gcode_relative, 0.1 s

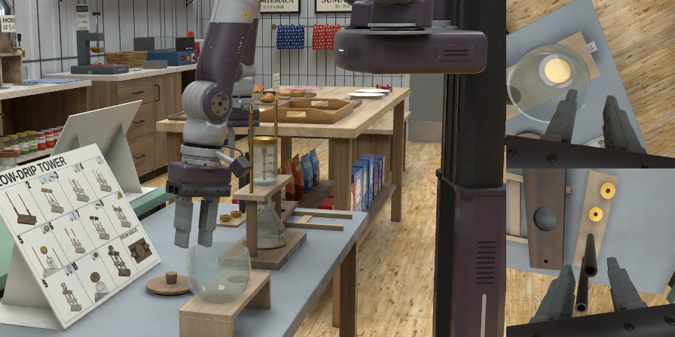R 361 -438 177, 0 0 -100, 100 8 0, 42. L 437 467 182, 11 8 -99, 79 59 14, 34. Base. Camera 354 1727 527, -1 -98 -18, -100 1 -1

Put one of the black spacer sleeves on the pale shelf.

T1 G91 G1 X0.3 Y0.1 Z-5.1
